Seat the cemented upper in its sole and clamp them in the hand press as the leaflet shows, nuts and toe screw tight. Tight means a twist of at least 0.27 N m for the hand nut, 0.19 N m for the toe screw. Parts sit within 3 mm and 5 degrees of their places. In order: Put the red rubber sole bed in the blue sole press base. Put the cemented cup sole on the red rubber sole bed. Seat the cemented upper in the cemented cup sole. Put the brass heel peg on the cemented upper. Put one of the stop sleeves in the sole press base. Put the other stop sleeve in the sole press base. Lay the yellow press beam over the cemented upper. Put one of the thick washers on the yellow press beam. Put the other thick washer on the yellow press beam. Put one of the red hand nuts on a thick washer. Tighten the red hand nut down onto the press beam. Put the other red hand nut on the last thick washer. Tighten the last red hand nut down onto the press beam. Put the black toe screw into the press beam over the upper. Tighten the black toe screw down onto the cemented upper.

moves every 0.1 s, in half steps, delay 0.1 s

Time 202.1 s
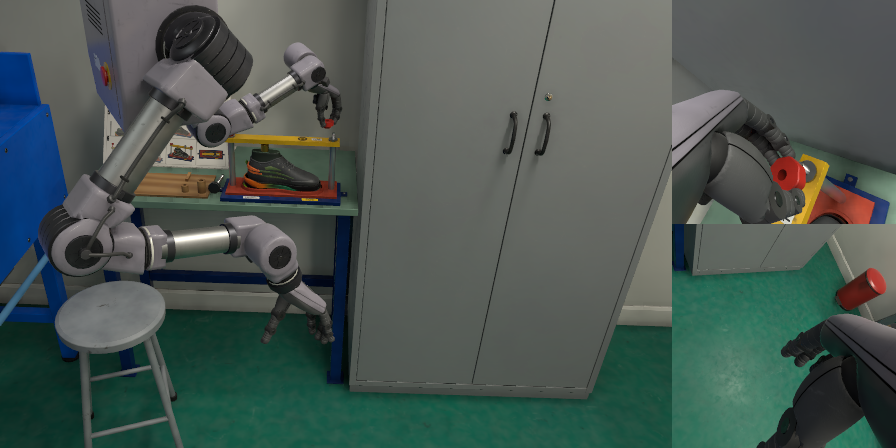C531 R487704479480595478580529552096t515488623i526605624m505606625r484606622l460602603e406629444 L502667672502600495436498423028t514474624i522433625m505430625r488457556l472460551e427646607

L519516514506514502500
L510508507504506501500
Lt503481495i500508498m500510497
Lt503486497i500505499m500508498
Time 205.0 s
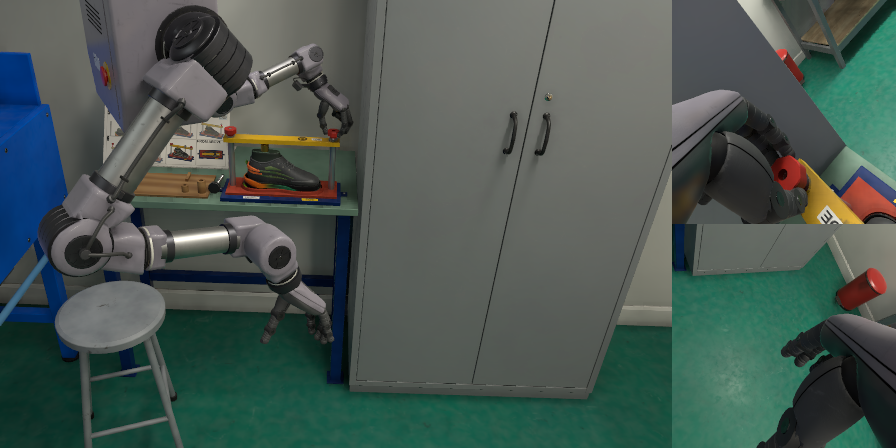C531 R486704479480595478580529552096t515488623i526605624m505606625r484606622l460602603e406629444 L505676675499600500408499538028t516475624i522433624m505431624r488457556l472460551e427634628

L500504503498576499500t500474492i499511498m500511497
L500504503500560500500i499511497m500511496
L503504502500556500500t499476492
L503502500500542500500t499489497i500505498m500506498
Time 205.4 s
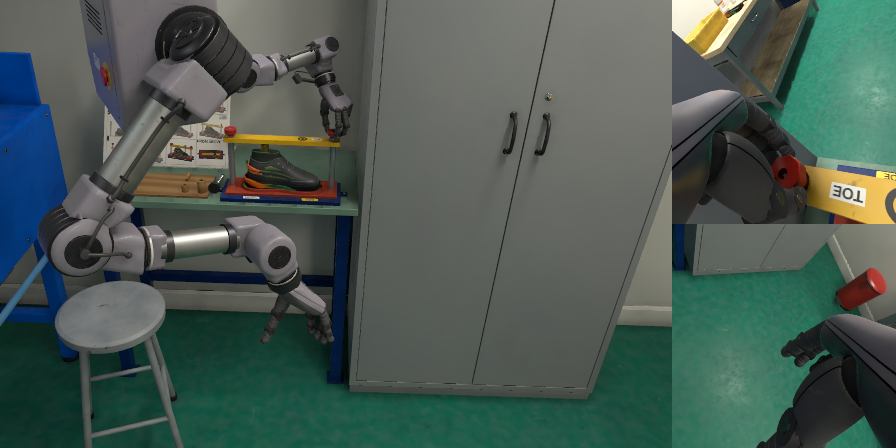C531 R486704479480595478580529552096t515488623i526605624m505606625r484606622l460602603e406629444 L505676676500600500439500579028t517474624i522432625m505431625r488457556l472460551e442620635

L503500500500522500500t500501500i500501500m500501500
L503498500i500499500m500500501
Lt500501500m500499500
L502500501501488498500t499500500i500499500
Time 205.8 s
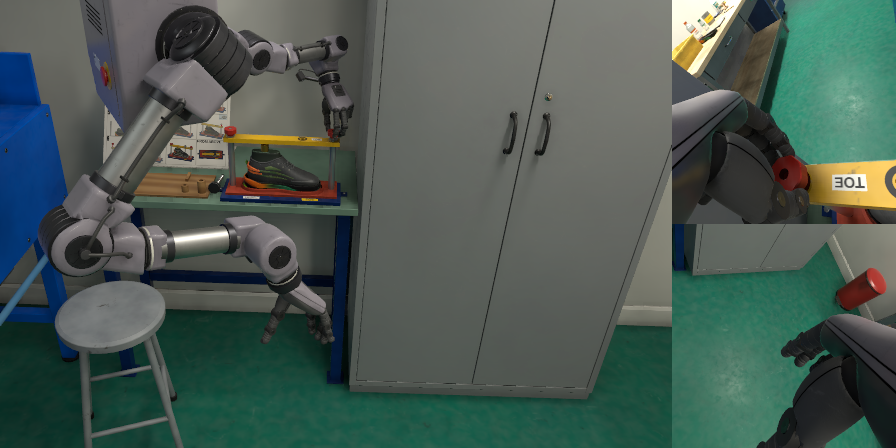C531 R487704479480595478580529552096t515488623i526605624m505606625r484606622l460602603e406629444 L505675676500600500451500587031t518476624i523431625m505430625r488457556l472460551e450609637

L503500500501468498500t499501500i500499500m500498500
L498502499500454500500t499505500i500495500m500495500r500500501l500500501
L500500497500448500500t498507500i501493500m500494500r500501505l500501504
L501500498500436500500r500503506l501502505
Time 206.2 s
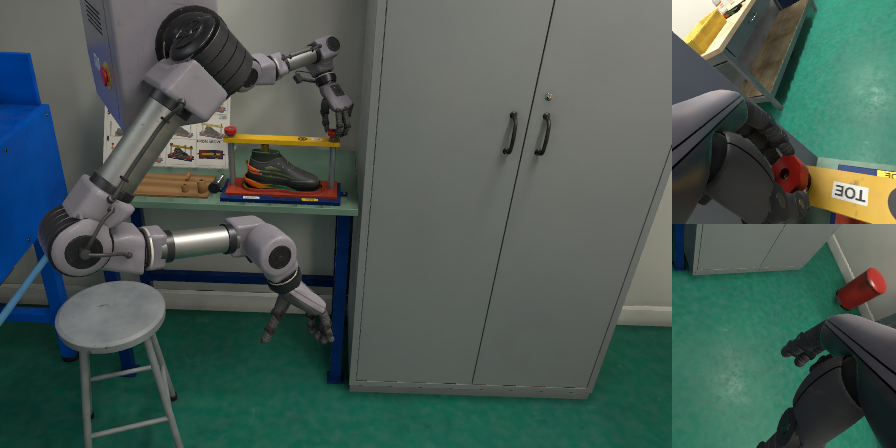C531 R487704479480595478580529552096t515488623i526605624m505606625r484606622l460602603e406629444 L506676676500600500436500577035t517478624i523429625m505428625r488457556l472460551e443619635

L500500497500416500500t499503500i500497500r500503507l501502506
L498502499498396499500r500501505
L500502497500388497500r500500504l500500503
L502502497501386498500l500500502
